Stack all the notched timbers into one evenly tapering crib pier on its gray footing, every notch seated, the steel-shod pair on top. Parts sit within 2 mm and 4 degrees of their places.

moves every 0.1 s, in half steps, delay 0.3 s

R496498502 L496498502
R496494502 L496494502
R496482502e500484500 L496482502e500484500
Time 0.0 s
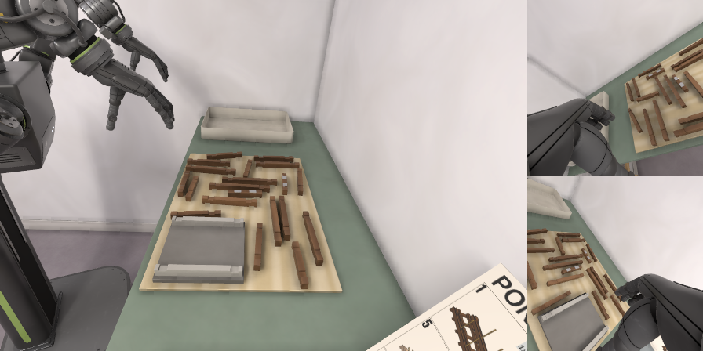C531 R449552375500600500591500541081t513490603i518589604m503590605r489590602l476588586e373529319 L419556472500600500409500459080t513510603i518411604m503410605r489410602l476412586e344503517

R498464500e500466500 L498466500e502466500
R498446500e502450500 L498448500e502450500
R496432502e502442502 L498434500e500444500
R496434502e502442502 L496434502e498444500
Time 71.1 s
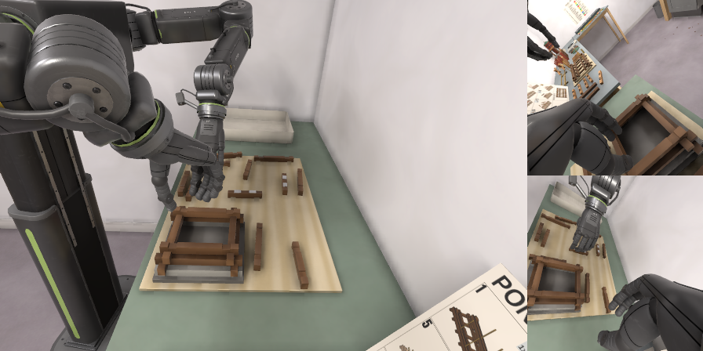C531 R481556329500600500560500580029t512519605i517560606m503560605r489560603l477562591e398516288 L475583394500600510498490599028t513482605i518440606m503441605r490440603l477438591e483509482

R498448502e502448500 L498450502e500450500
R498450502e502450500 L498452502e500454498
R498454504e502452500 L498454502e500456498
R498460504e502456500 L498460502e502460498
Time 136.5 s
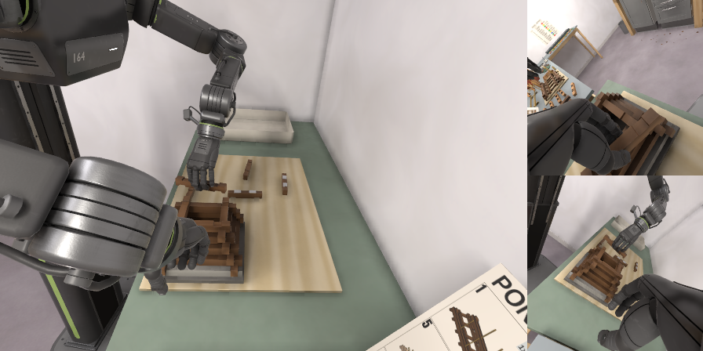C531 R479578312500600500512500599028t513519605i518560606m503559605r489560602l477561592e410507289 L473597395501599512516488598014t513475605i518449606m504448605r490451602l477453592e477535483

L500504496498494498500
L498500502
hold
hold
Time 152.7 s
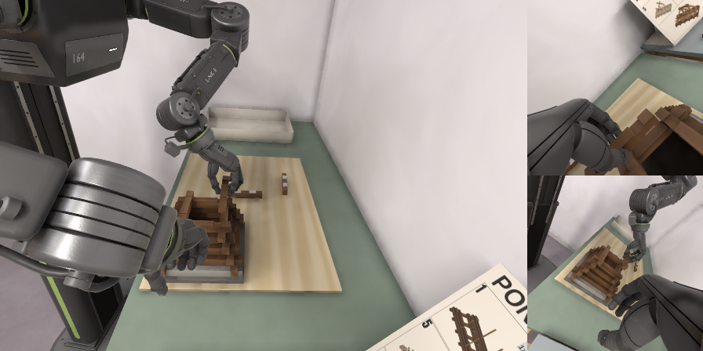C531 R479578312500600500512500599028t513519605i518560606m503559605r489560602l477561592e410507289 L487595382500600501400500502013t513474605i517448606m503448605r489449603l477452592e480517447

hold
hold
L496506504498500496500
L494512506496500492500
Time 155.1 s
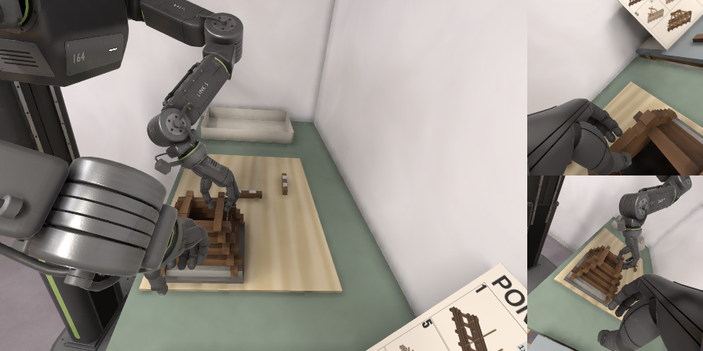C531 R479578312500600500512500599028t513519605i518560606m503559605r489560602l477561592e410507289 L486598379503600499400503503026t513480605i517441606m503441605r489441603l476442592e480519445

L574504636e521476623
R498498504 L578522643e511496627
L578534643502498502500e501504624
L576544641e493506618
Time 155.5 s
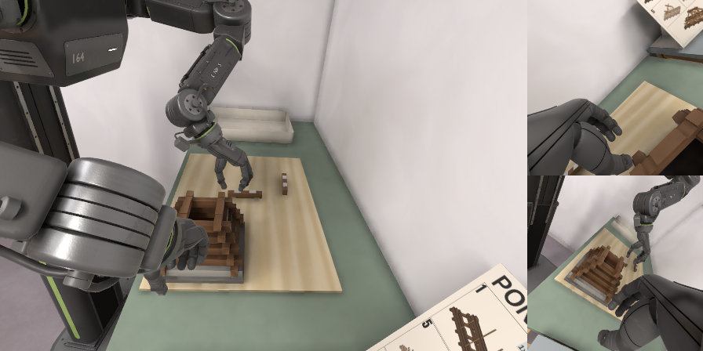C531 R479578312500600500512500599028t513519605i518560606m503559605r489560602l477561592e410507289 L495593396503600499400503503027t512481605i517441606m503441606r489440603l477439592e484511460

L574548638e481528621
L574554638e471546621
L574558638500500502500e463548614
L574564638e458552600
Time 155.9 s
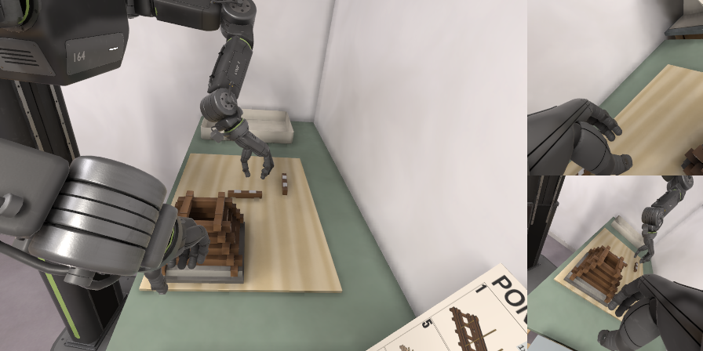C531 R478578312500600500512500599028t513519605i518560606m503559605r489560602l477561592e410506289 L508600418502600499400502502027t512481605i517441606m503441606r489440603l477439592e484512481

L572568636
L567572628502498500500
L562572616
L547570591
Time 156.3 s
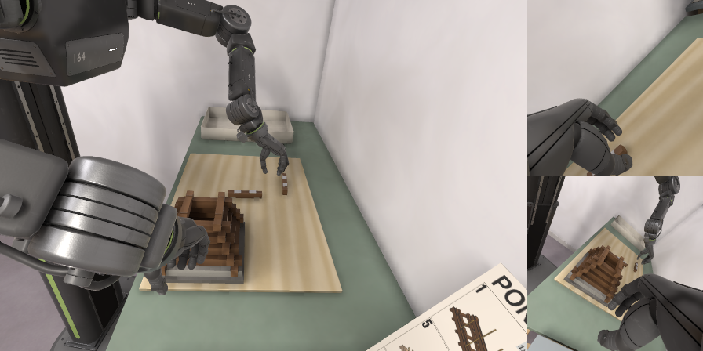C531 R478578312500600500512500599028t513519605i518560606m503559605r489560602l477561592e410507289 L520610440500600499400500502027t512481605i517441606m503441606r489440603l477439592e477520498

L534562566e492532494
L518542539e497522490
L507520518500500500500
hold
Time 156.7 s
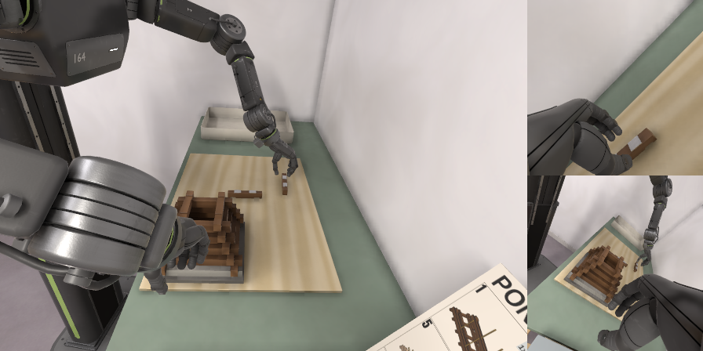C531 R479578312500600500512500599028t513519605i518560606m503559605r489560602l477561592e410507289 L529622456500600500400500502027t512481605i517441606m503441606r489440603l477439592e474526502

hold
hold
L500518500t500495500i500505500m500504500r500504499l500503500
L502534498t500493500i500507500m500506500r500506499l500505500
L500540498i500507500m500506500r500506500l500505500
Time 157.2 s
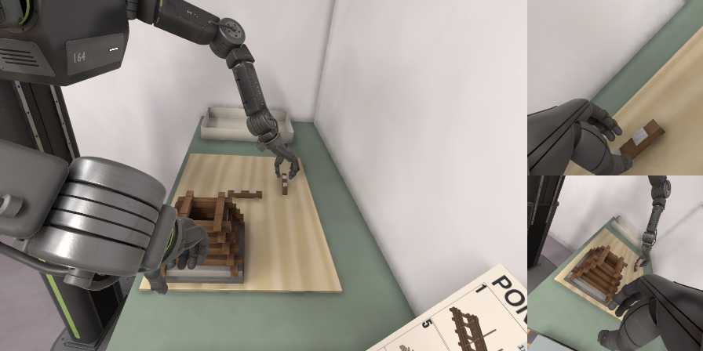C531 R478578312500600500512500599028t513519605i518560606m503559605r489560602l477561592e410507289 L530625458500600500400500502027t512481605i517441606m503441606r489440603l477439592e474527501

L500532498t500494499i500508499m500506499r500505500l500505500
L498520500t500494499i500507499m500506499r500505500l500506500
Lt500499500i500502500m500506500r500505500l500506500
Lt501496499i500503499m500501500r500505500l500508500
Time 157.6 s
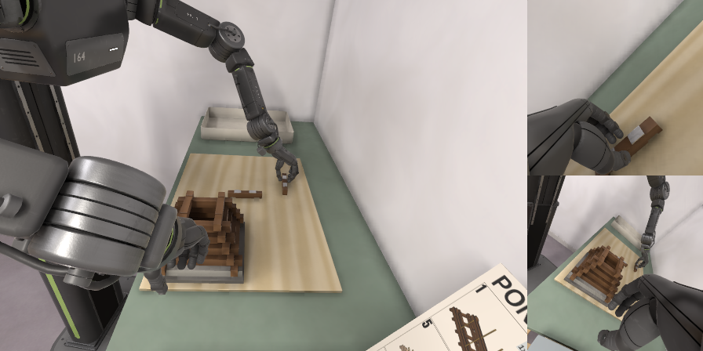C531 R479578312500600500512500599028t513519605i518560606m503559605r489560602l477561592e410507289 L531629458500600500400500502015t513475605i517448606m503446606r489446602l477443592e474531498

L496498500m500499500r500501500
L492478496500504498500i500503499m500499499r500501500
L485456485500510498500
L468430462500526498500
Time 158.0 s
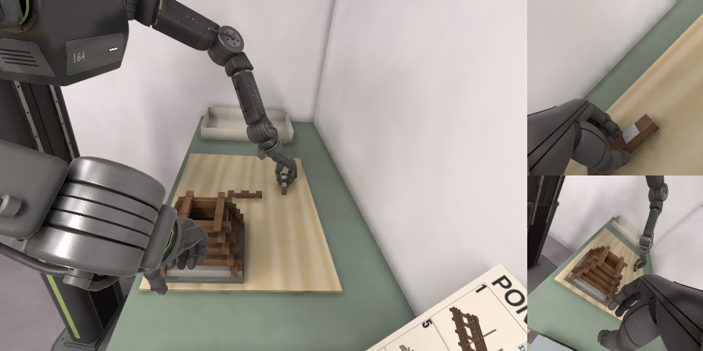C531 R478578312500600500512500599028t513519605i518560606m503559605r489560602l477561592e410507289 L531631458500600500400500502013t513475605i517450606m503450606r489450603l476451592e473532498

L447416437498540500500
L431410414498556502500
L420410399500564502500
L412418391500572502500
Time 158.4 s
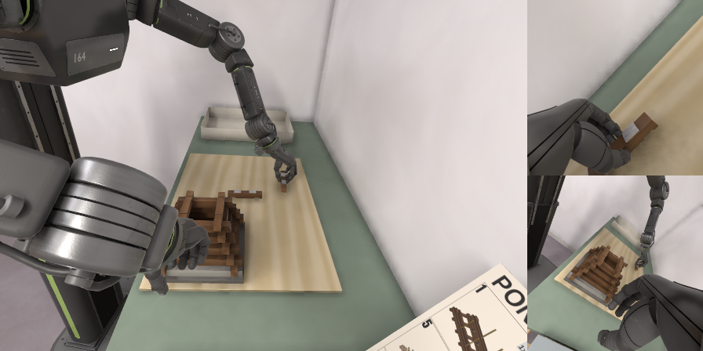C531 R479578312500600500512500599028t513519605i518560606m503559605r489560602l477561592e410507289 L528624454501600501400501510013t513475605i518449606m503449605r489450603l476454592e474526502

L406424387500574500500t499496499
L405430382498576502500e522456473
L403436380500578502500e524462461
L403440378500580502500e531454440
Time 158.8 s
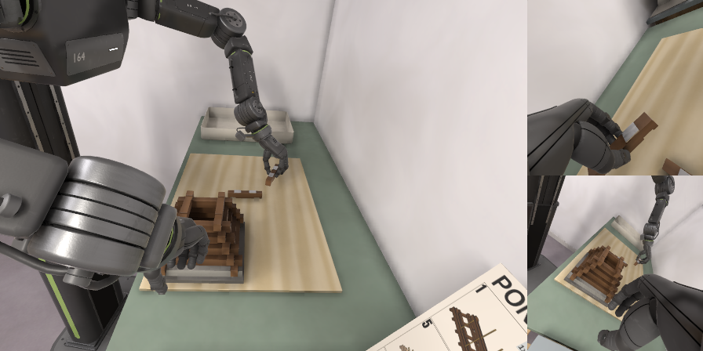C531 R478578312500600500512500599028t513519605i518560606m503559605r489560602l477561592e410507289 L515610438501600500410500544013t513475605i518449606m503449605r489450603l477454592e476517503

L401444378498580500500e535446420
L399448376498580500500
L399454376500580502500
L401464380500578502500
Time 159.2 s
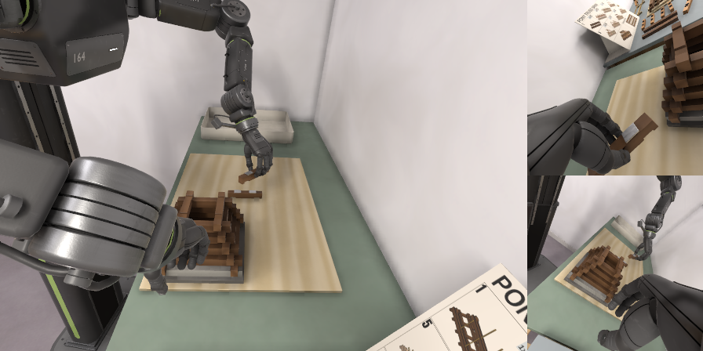C531 R478578312500600500512500599028t513519605i518560606m503559605r489560602l477561592e410507289 L500600418500600500437500578013t513475605i518450606m503449605r489450603l477454592e480510495

L406476389500574502500
L423494408500562500500e505468382
L442508431498548500500e499492408
L464510460498528500500e497506442
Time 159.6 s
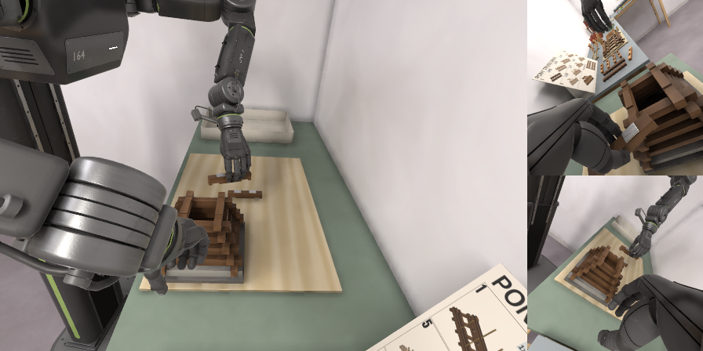C531 R478578312500600500512500599028t513519605i518560606m503559605r489560602l477561592e410506289 L485593398500600500476500597013t513475605i518450606m503449605r489450603l477454592e485500475

L481506481e498502468
Le499500486
hold
Lr501502499
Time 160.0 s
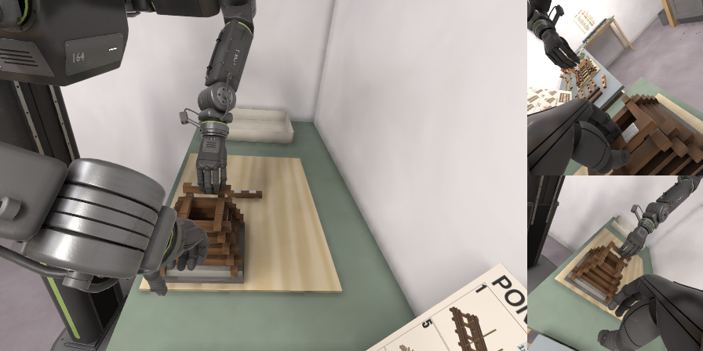C531 R478578312500600500512500599028t513519605i518560606m503559605r489560602l477561592e410507289 L476594386500600500501500600013t513475605i518450606m503449605r489450603l477454592e485499463

hold
hold
L496506504500496498500
L496512506500492498500e503536520
